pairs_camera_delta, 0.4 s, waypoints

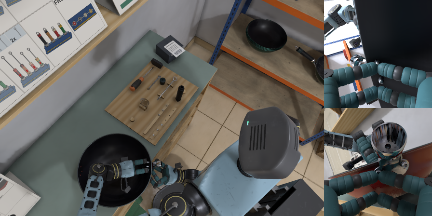R -62 280 1010, -92 -19 -34, -12 -70 71, 0, tips 19 -7 109, 19 8 109, -19 6 110, -19 -7 114. L -57 246 1005, 86 -4 51, -48 29 83, 0, tips 19 6 109, 19 -7 110, -19 -5 108, -19 5 108. Base. Camera 1090, 9 -46 -88

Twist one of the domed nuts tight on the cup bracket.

R: position x=-1 y=-1 z=+0 rotation rx=-0.1 ry=+0.1 rz=-0.1 thumb thumb_x=+0 thumb_y=+3 thumb_z=-2 index index_x=+0 index_y=-6 index_z=-4 middle middle_x=+0 middle_y=-2 middle_z=-1 ring ring_x=+0 ring_y=+2 ring_z=-1 | L: position x=+3 y=-1 z=-4 rotation rx=+13.5 ry=+3.0 rz=+5.9 grip=+1 thumb thumb_x=+0 thumb_y=-13 thumb_z=-11 index index_x=+0 index_y=+21 index_z=-23 middle middle_x=+0 middle_y=+18 middle_z=-18 ring ring_x=+0 ring_y=-18 ring_z=-18 | base forward=+0 left=+0 turn_left=+0.0
